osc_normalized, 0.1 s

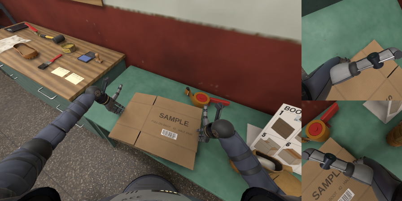R 405 -220 856, 41 63 -66, 1 -73 -69, 96, tips 122 1 32, 22 112 122, 2 133 116, -17 128 113, -30 109 99. L 554 158 832, -15 -84 -52, -45 -41 79, 96, tips 122 -1 31, 22 -114 120, 3 -120 123, -14 -116 118, -30 -109 99. Base. Head 0 52. Camera 119 -2 1462, 62 0 -79, 0 -100 0

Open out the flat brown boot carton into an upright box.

[0.000, 0.000, 0.000, 0.000, 0.000, 0.000, -0.92, 0.000, 0.000, 0.000, 0.000, 0.000, 0.000, 0.000, 0.000, 0.000, 0.000, 0.000, 0.000, 0.000, 0.000, 0.000, 0.000, 0.000, 0.000, 0.000, 0.000, 0.000, -0.80, 0.000, 0.000, 0.000, 0.000, 0.000, 0.000, 0.008, 0.009, 0.000, 0.000, 0.000, 0.000, 0.000, 0.000, 0.000, 0.000, 0.000, 0.000, 0.000, 0.000]
